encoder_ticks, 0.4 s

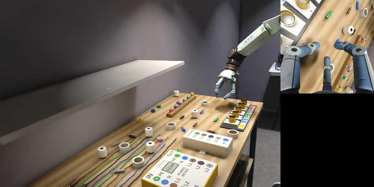R joints 23 13 106 46 64 -59, 450 -36 99, 18 56 -81, 96 9 28, 41, tips 0 -29 146, 24 14 146, -25 14 146. Torso joints 164. Base. Camera 114 1143 514, 58 -76 -30, -81 -58 -9
2315,2193,3249,2569,2776,1382,41,0,-29,146,24,14,146,-25,14,146,164,0,0,2048

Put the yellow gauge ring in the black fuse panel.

2175,2237,3170,2564,2656,1552,41,0,-29,146,24,13,146,-25,14,146,164,0,0,2048
